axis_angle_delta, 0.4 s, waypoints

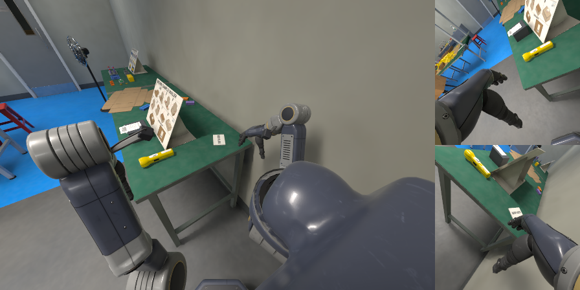R 322 -497 126, 0 0 -100, 100 0 0, 96, tips 15 -12 123, 21 106 124, 4 106 125, -13 107 122, -28 104 102. L 454 -45 206, 0 0 -100, -100 0 0, 96, tips 15 12 123, 21 -106 124, 4 -106 125, -13 -107 122, -28 -104 102. Base. Head -45 40. Camera 93 -63 548, 54 -54 -65, -71 -71 0

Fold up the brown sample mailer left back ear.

right position: 0.0 0.0 9.7; rotation: -0.81 -0.58 -0.07 0.2
left position: 0.0 0.0 9.8; rotation: -0.68 -0.73 0.10 0.2
